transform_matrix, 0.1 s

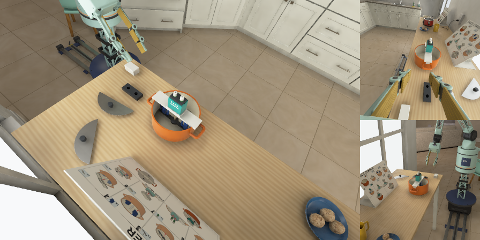R 729 -348 1059, 73 0 -68, -1 -100 0, 66. Base. Camera 1190 -725 1539, -23 45 -86, 78 61 12
matrix: 0.681 -0.008 0.732 0.729 -0.007 -1.000 -0.005 -0.348 0.732 -0.002 -0.681 1.059; gripper: 0.066
base: 0.000 0.000 0.000

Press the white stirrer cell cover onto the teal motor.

matrix: 0.717 -0.005 0.697 0.677 -0.002 -1.000 -0.005 -0.333 0.697 0.003 -0.717 1.034
